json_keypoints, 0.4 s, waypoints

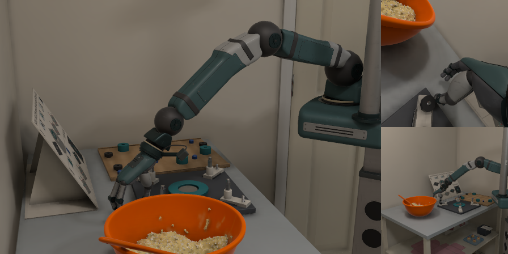R 401 656 48, 0 0 -100, 48 88 0, 47, tips 12 17 124, 24 79 125, 7 79 125. Base. Camera -314 1590 606, 48 -83 -28, -86 -50 0
{"arm": {"points": [401.3, 655.2, 167.6, 385.2, 626.5, 47.5, 417.4, 684.9, 47.8], "thumb": [12.4, 17.5, 123.6], "index": [24.3, 79.2, 125.2], "middle": [6.6, 79.3, 125.2]}, "base": [0.0, 0.0, 0.000]}

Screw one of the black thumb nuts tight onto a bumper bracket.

{"arm": {"points": [403.1, 637.5, 167.6, 384.3, 604.4, 47.4, 422.3, 671.6, 47.8], "thumb": [13.7, 6.9, 124.4], "index": [24.3, 78.7, 125.2], "middle": [6.6, 78.7, 125.1]}}
